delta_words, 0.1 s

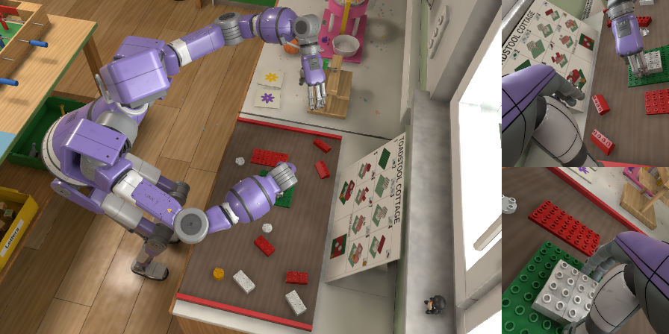R 104 1254 819, -1 100 -1, 25 1 97, 64, tips 15 7 125, 24 86 125, 6 86 125, -10 42 57. L 195 1070 1063, 0 100 0, -28 0 96, 96, tips 15 12 123, 21 -106 124, 4 -106 125, -13 -107 122. Base. Camera 1290, 0 81 58, 100 0 0

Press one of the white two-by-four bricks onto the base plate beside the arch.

R up 9 near 1 tipaway 0 open 14t500492499i500508500m500508500r500499505 L right 0 B500500500
